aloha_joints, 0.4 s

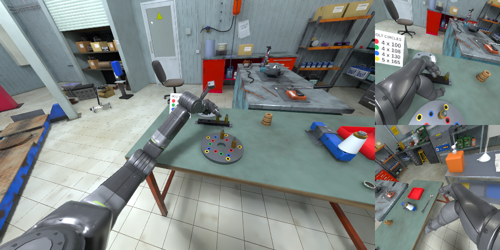R joints 88 119 -25 122 -79 82 -76, 298 -457 380, 73 41 -54, 39 -91 -15, 96, tips 15 -12 123, 21 106 124, 4 106 125, -13 107 122, -28 104 102. L joints 63 26 -26 86 32 -72 75, 708 193 129, 41 -60 -68, -82 -57 1, 38, tips 15 -20 124, 24 -73 125, 6 -74 125, -10 -41 65, -21 -39 59. Torso joints 203. Base. Head 29 29. Camera 140 42 464, 70 42 -58, 47 -88 -7
[1.106, 0.458, -0.454, 1.501, 0.555, -1.250, 1.316, 0.40, 0.015, -0.020, 0.124, 0.024, -0.073, 0.125, 0.006, -0.074, 0.125, -0.010, -0.041, 0.065, -0.021, -0.039, 0.059, 1.544, 2.073, -0.428, 2.129, -1.375, 1.430, -1.331, 1.00, 0.015, -0.012, 0.123, 0.021, 0.106, 0.124, 0.004, 0.106, 0.125, -0.013, 0.107, 0.122, -0.028, 0.104, 0.102, 0.203, 0.000, 0.000, 0.000, 0.499, 0.498]

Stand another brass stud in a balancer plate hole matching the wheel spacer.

[1.140, 0.433, -0.425, 1.147, 0.700, -0.988, 1.036, 0.40, 0.015, -0.020, 0.124, 0.024, -0.073, 0.125, 0.006, -0.074, 0.125, -0.010, -0.041, 0.066, -0.021, -0.039, 0.059, 1.544, 2.073, -0.429, 2.128, -1.374, 1.430, -1.332, 1.00, 0.015, -0.012, 0.123, 0.021, 0.106, 0.124, 0.004, 0.106, 0.125, -0.013, 0.107, 0.122, -0.028, 0.104, 0.102, 0.203, 0.000, 0.000, 0.000, 0.499, 0.498]
